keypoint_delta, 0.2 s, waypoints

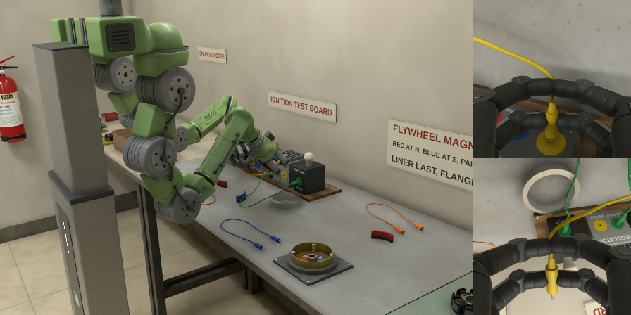R 106 523 1525, 46 75 47, -56 -17 81, 0, tips 17 -5 129, 18 3 129, -18 10 128, -18 -11 128. L -7 628 1862, 20 93 -32, -48 37 79, 0, tips 18 5 130, 18 -5 130, -18 -10 129, -18 10 129. Base. Camera 673, -2 30 95, 100 5 0

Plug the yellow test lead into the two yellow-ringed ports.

R500500500t501523479i500467466m500467469r500534470 L505500503500500500500500500t501476477i500536461m500534467r500465467 B500500500
